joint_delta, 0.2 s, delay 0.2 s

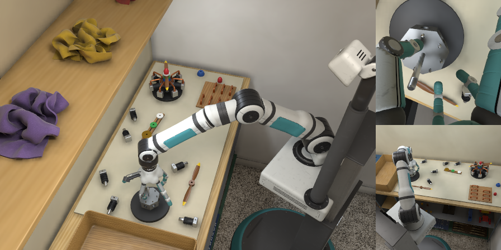R joints -46 50 73 0 57 126, 514 480 102, 0 1 -100, 18 -98 -1, 75, tips 0 -52 148, 113 -36 129, 25 34 147, -25 35 147, -112 -37 129. Torso joints 729. Base. Camera -181 1076 1487, 43 -52 -74, -77 -64 0

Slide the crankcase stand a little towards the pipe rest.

R500499500500501500497t500507499i500500500m501500500r500500500l499500500 B500500500
